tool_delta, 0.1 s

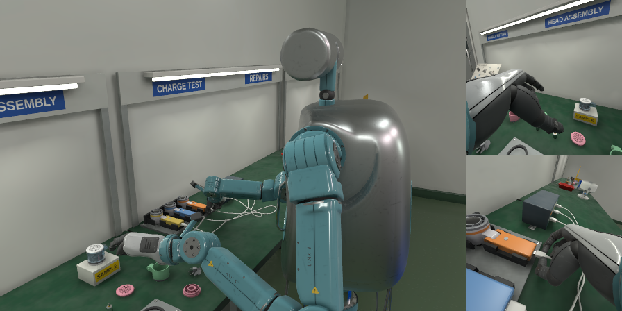R -110 637 1401, -37 89 26, 58 1 82, 0, tips 17 35 105, 21 57 108, 7 44 72. L -256 449 764, -46 62 64, 89 39 26, 57, tips 15 3 125, 15 -96 125, 7 -44 74. Base. Camera 656, -1 26 96, 100 2 0

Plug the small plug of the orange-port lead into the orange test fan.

R500499500500500500499t504523485i502477483m500500497 L500500500500500500501t500500500i500500500m500500500 B500500500
